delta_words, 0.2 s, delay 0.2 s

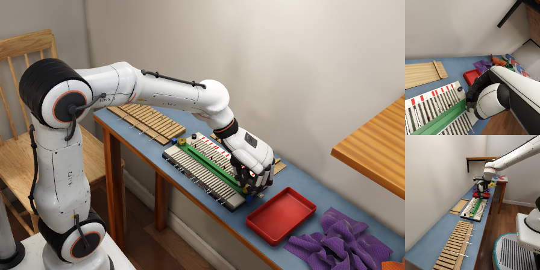R 199 875 894, -1 100 -1, 97 0 -24, 7, tips 21 51 177, 34 82 178, 9 78 177, -14 57 94, -30 55 85. Base. Camera 936, 5 62 78, 100 -8 0

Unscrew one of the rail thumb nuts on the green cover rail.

R up 5 near 2 ccw 6 open 10t500500500i500499500m501520508r500500500l500500500 B500500500
